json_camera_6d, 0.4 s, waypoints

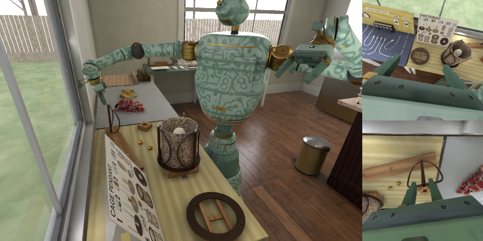R -465 -112 1226, 15 83 54, -53 -39 75, 31. L 367 -145 671, -67 74 1, -36 -33 87, 110. Base. Camera 698, 2 -89 -45
{"right": {"position": [-0.465, -0.112, 1.226], "rotation": [-0.835, 0.397, -0.381, -0.529, -0.389, 0.754], "gripper": 0.031}, "left": {"position": [0.367, -0.145, 0.671], "rotation": [-0.649, -0.581, -0.491, -0.362, -0.332, 0.871], "gripper": 0.110}, "base": [0.000, 0.000, 0.000]}

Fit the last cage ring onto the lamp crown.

{"right": {"position": [-0.452, -0.047, 1.268], "rotation": [-0.835, 0.397, -0.382, -0.530, -0.389, 0.753], "gripper": 0.031}, "left": {"position": [0.367, -0.145, 0.671], "rotation": [-0.649, -0.581, -0.491, -0.362, -0.332, 0.871], "gripper": 0.110}, "base": [0.000, 0.000, 0.000]}
